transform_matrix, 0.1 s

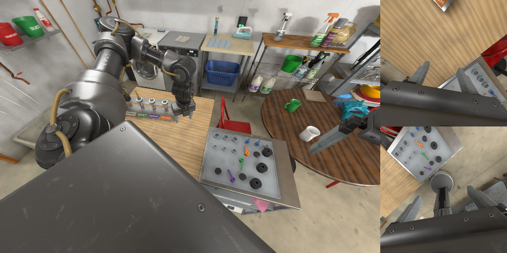R 368 -123 1358, 0 0 -100, 0 -100 0, 110. L 422 379 1060, 4 8 -100, 89 -46 0, 67. Base. Head 42 53. Camera 106 50 1590, 45 40 -80, 66 -75 0
right matrix: 1.000 -0.001 -0.002 0.368 -0.001 -1.000 -0.002 -0.123 -0.002 0.002 -1.000 1.358; gripper: 0.110
left matrix: 0.462 0.886 0.042 0.422 0.883 -0.464 0.078 0.379 0.088 0.002 -0.996 1.060; gripper: 0.067
base: 0.000 0.000 0.000
head: 0.726 0.924

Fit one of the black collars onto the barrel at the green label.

right matrix: 1.000 -0.001 -0.001 0.367 -0.001 -1.000 0.000 -0.123 -0.001 0.000 -1.000 1.359
left matrix: 0.384 0.923 0.029 0.426 0.921 -0.385 0.062 0.310 0.069 0.003 -0.998 1.055
